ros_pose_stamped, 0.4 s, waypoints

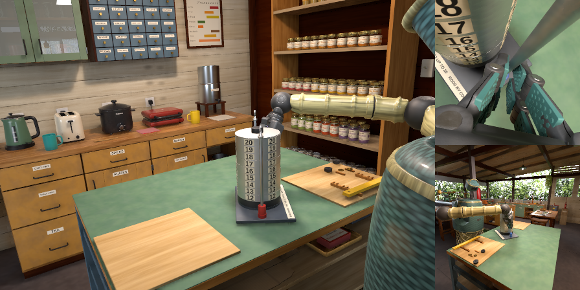R 810 -46 139, -13 55 -82, 97 24 0, 9. Camera -212 561 529, 88 -38 -27, -41 -91 -6
pose: {position: {x: 0.8096, y: -0.0461, z: 0.1391}, orientation: {x: -0.590, y: -0.750, z: -0.184, w: 0.234}}
gripper: {position: 0.0093}

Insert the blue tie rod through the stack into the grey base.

pose: {position: {x: 0.8092, y: -0.0459, z: 0.1388}, orientation: {x: -0.590, y: -0.750, z: -0.184, w: 0.234}}
gripper: {position: 0.0324}
